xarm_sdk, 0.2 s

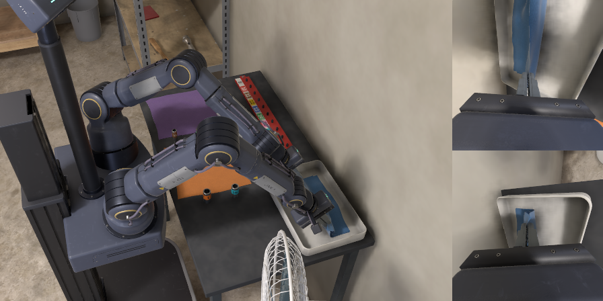R 606 -334 63, 57 0 -82, -82 0 -57, 2. L 606 -141 62, 56 0 -83, -83 0 -56, 2. Base. Camera 44 -1061 1225, 23 67 -70, 94 -33 0
right.set_servo_cartesian([606.2, -334.2, 63.4, -145.5, -0.1, -90.4])
right.set_gripper_position(17)
left.set_servo_cartesian([606.0, -141.2, 62.2, -145.9, 0.0, -90.3])
left.set_gripper_position(17)
base.move(0.0, 0.0, 0.0)

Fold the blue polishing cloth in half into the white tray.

right.set_servo_cartesian([594.8, -334.3, 51.3, -144.5, 0.2, -90.4])
right.set_gripper_position(0)
left.set_servo_cartesian([594.6, -140.8, 50.5, -144.5, 0.1, -90.3])
left.set_gripper_position(0)
base.move(0.1, -0.1, 0.0)
